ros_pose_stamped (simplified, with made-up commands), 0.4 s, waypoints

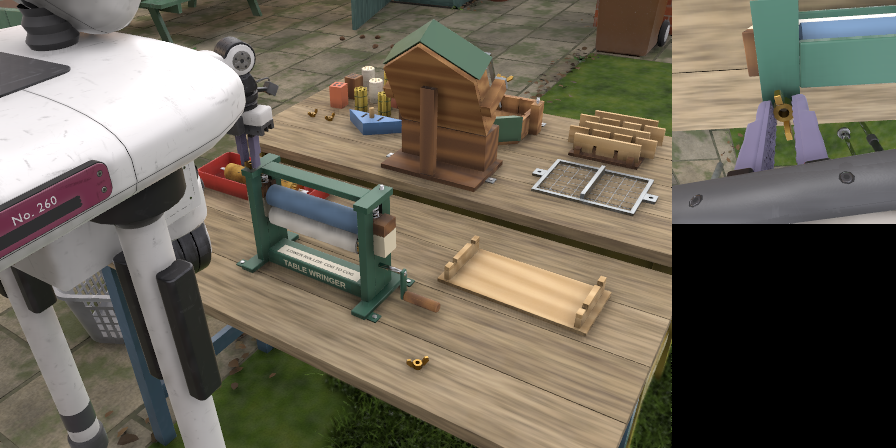R 674 228 1041, 0 -1 -100, 13 -99 1, 16. Base. Camera -217 -623 1636, 69 49 -53, 55 -83 -6
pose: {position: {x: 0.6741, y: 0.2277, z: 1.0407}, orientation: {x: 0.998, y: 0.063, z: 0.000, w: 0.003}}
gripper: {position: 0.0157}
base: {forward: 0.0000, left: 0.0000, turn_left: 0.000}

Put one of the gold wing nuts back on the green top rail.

pose: {position: {x: 0.6741, y: 0.2275, z: 1.0398}, orientation: {x: 0.998, y: 0.063, z: 0.000, w: 0.003}}
gripper: {position: 0.0277}
base: {forward: 0.0000, left: 0.0001, turn_left: 0.000}
